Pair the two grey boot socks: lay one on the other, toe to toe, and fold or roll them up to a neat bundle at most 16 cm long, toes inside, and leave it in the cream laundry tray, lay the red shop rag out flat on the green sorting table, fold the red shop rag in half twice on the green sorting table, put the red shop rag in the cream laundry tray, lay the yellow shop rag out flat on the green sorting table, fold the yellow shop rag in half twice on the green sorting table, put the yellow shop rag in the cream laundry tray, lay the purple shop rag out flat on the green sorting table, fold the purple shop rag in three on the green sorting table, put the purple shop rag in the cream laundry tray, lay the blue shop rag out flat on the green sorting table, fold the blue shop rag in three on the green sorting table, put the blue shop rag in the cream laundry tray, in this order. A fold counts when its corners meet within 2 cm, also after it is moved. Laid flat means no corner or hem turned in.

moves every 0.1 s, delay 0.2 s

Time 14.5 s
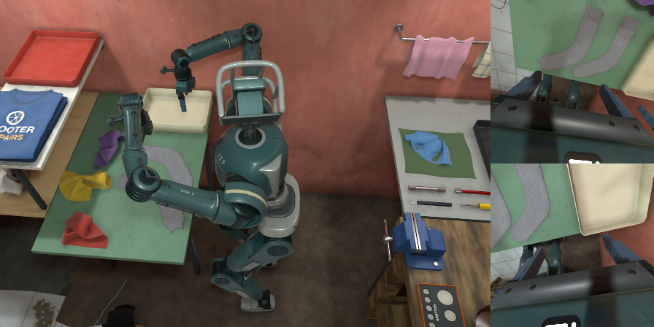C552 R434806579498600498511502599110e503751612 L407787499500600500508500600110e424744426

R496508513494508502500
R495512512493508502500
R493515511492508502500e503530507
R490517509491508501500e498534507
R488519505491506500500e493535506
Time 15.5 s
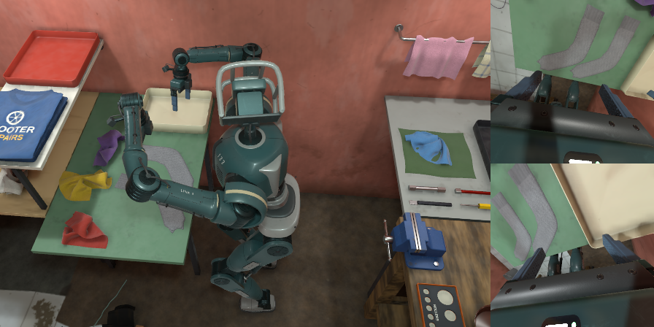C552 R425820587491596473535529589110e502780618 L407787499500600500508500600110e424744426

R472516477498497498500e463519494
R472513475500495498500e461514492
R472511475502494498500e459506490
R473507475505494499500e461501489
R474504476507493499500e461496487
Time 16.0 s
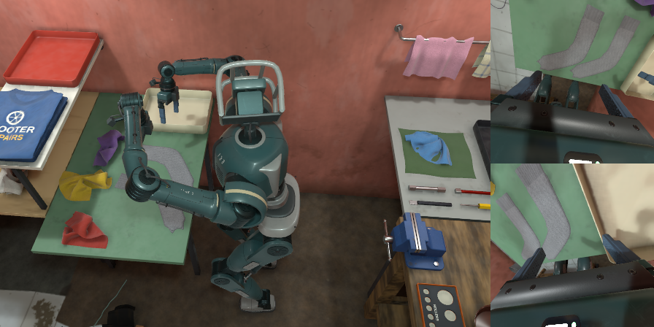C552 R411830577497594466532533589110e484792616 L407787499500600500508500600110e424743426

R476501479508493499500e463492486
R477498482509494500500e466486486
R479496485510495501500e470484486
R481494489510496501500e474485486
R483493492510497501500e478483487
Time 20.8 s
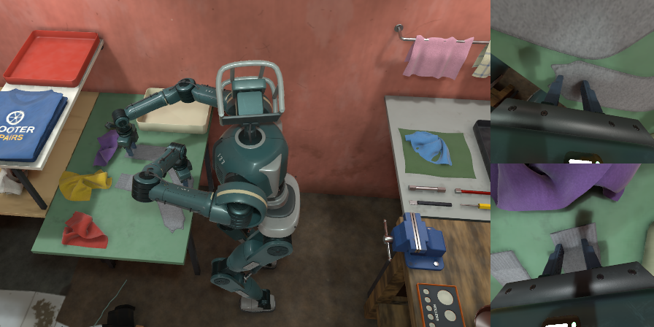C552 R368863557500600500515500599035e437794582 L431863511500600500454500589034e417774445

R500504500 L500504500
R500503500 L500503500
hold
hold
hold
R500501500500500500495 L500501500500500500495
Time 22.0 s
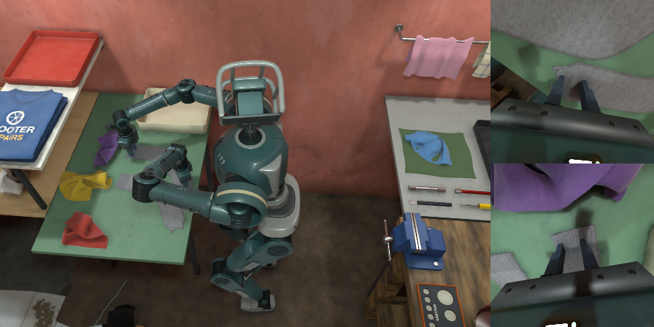C552 R368865557500600500515500599030e437795581 L431865511500600500454500589029e417775445

hold
R500501500500500500495 L500501500500500500495
hold
hold
hold
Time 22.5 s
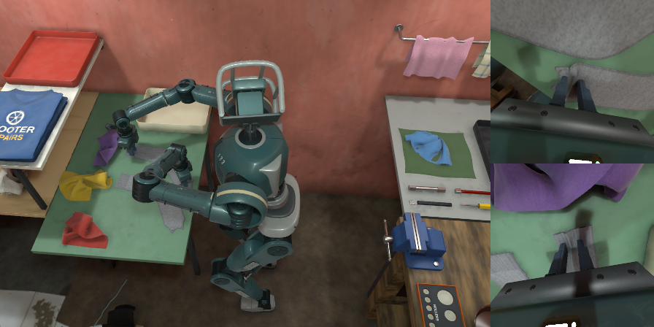C552 R368865557500600500515500599020e437795581 L431865511500600500454499589020e417775445

R499502501500500500495 L500501500500500500495
hold
R500501500
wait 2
R500502500500500500495 L500501499500500500495
hold
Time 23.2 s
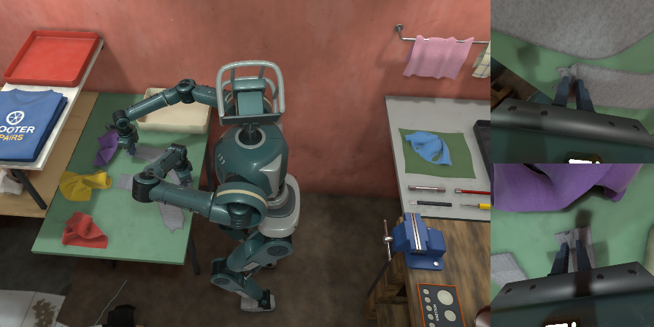C552 R367865557500600500515500599015e437795581 L431865511500600501454499589015e417775445

hold
hold
hold
hold
hold
hold
hold
hold
hold
hold
hold
hold
hold
hold
hold
hold
hold
hold
L500502500
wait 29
R500502500500500500497 L500501500499500499497
hold
L500502500
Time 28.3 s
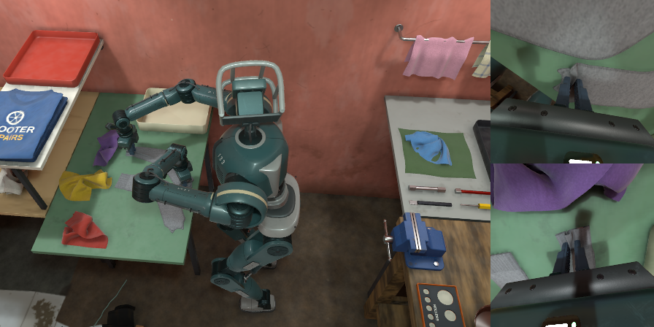C552 R367865557500600500515500599010e437795581 L431865511499600501454499589010e417775445

hold
R500502501500500500495 L500502500500500500495
hold
hold
hold
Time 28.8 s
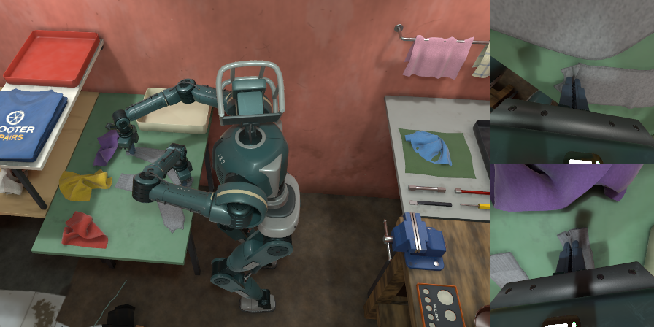C552 R368865557500600500515500599003e437795582 L431865511500600500454500589003e417775445

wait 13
R500493499 L500493497
R500484496e498489501 L499483495
R499478494 L499478493
R499478492 L499479491
R499479489 L498479488
R499479486500501500500 L498479485500501500500e500482483
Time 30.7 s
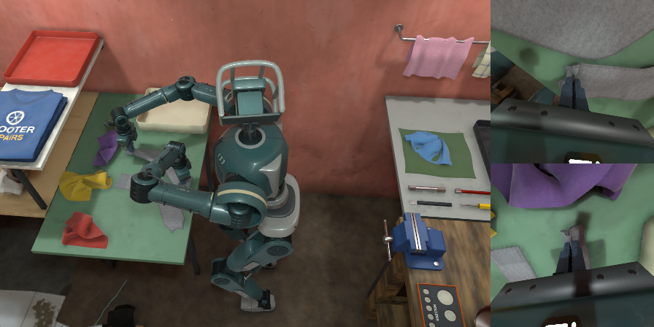C552 R367858555500600500515500599003e436792582 L431858508500600500454500589003e417771443

R499478483 L497479481
R499479480500502500500 L497480479500502500500
R499484478 L497484476
R500490478500502499500 L497490474500502500500
R501496477 L499496473
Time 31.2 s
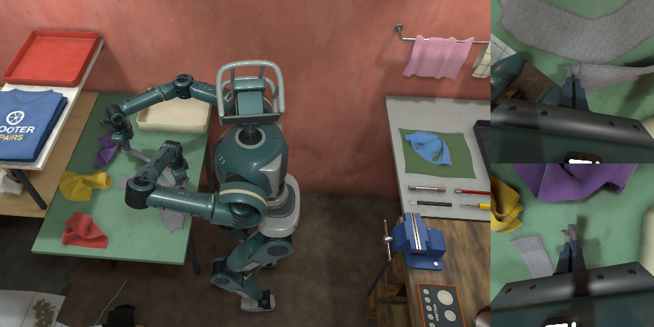C552 R367847546499600500517500599003e434787580 L430847499500600501456499590003e417763432

R503501476500501500500 L501501472499501500500
R506504474500501501500e495498492 L503504470499501500500
R508506474500502500500e497499493 L503506470
R508506475500502500500 L504506471500502500500
R507507477 L503507473e505498478
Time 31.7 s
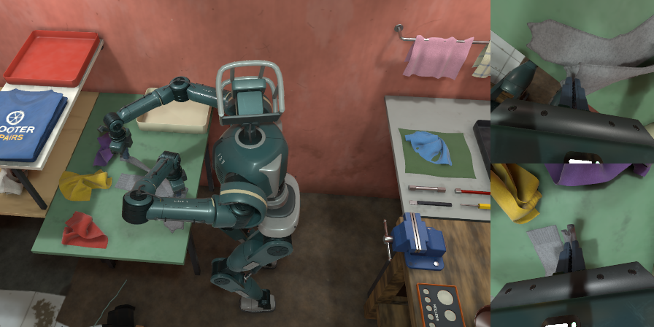C552 R369846533500600500519500598003e431786575 L431846484500600500458500591003e418760418

R504507480500501500500 L501507477
R501508483 L499508481499501500500
R497509486 L497509484
R496510487 L496510486
R494510489 L494511488
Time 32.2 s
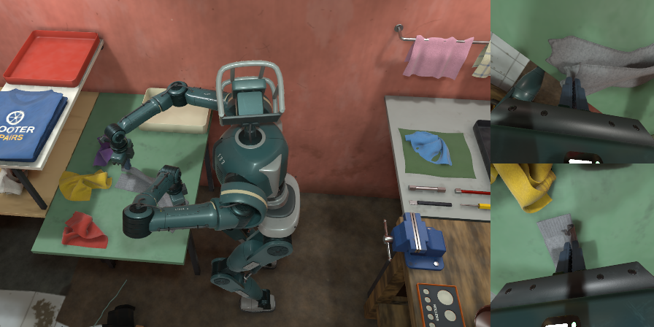C552 R371850522500600500521500598003e429788570 L432850472500600500460500592003e420760406

R493511490 L493512490
R491513492 L491513492
R491513493 L491513494
R494508496 L494508497
L498503499
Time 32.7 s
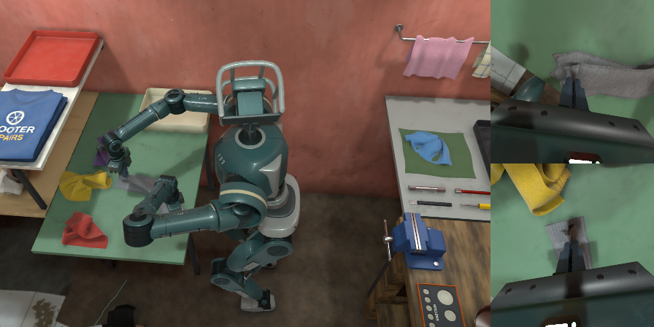C552 R368856517500600500521500598003e427791562 L428856466500600500460500592003e421764401

hold
R500500500
hold
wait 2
R499507499 L499507499
R498513497 L498513497
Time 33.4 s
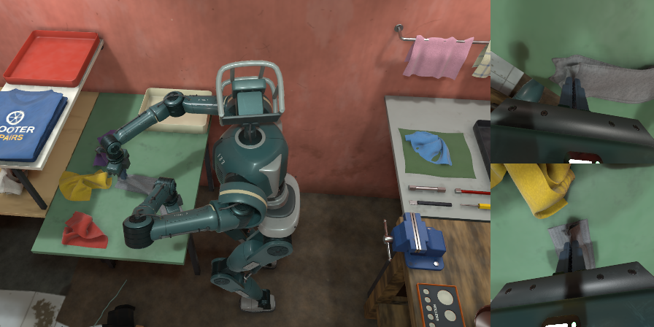C552 R367857516500600500521500598003e427792559 L427858465500600500460500592003e421766400

R497515496 L498515496
R498512497500500500510 L498512496500500500510
R499508499500500500504 L499508498500500500504
R499504499500500500505 L499503500500500500505
hold
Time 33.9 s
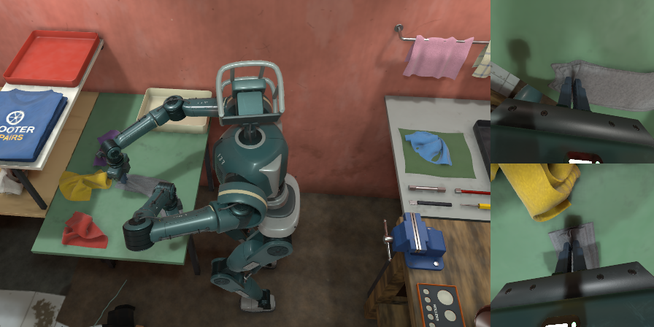C552 R366863515500600500521500598010e426795556 L426863464500600500460500592010e420769400

R500500500
hold
R500500500500500500507 L500501500500500500506
hold
R500500500500500500506 L500500500500500500507
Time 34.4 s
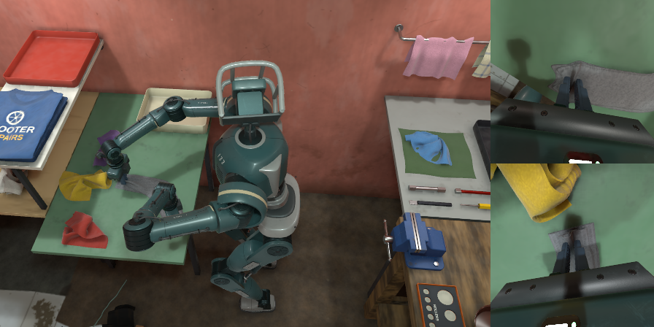C552 R366864515500600500521500598015e426796556 L426864464500600500460500592015e420770400

L500500500
R500500500500500500507 L500500500500500500507
hold
R500500500500500500506 L500500500500500500505
hold
